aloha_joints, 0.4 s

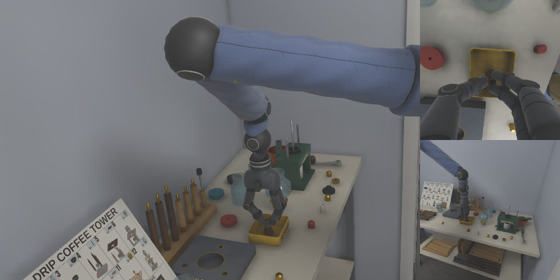R joints 108 -5 122 123 54 0 -3, 515 -557 839, -1 0 -100, -94 34 1, 1, tips 0 -14 176, 15 12 178, -15 7 177. Torso joints 685. Base. Camera 506 687 1620, 11 -92 -37, -99 -6 -13
[1.889, -0.083, 2.135, 2.140, 0.951, 0.005, -0.052, 0.01, 0.000, -0.014, 0.176, 0.015, 0.012, 0.178, -0.015, 0.007, 0.177, 0.685, 0.000, 0.000, 0.000]

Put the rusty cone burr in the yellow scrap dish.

[1.876, -0.080, 2.142, 2.136, 0.948, -0.010, -0.048, 0.02, 0.000, -0.016, 0.176, 0.015, 0.014, 0.178, -0.015, 0.009, 0.177, 0.685, 0.000, 0.000, 0.000]
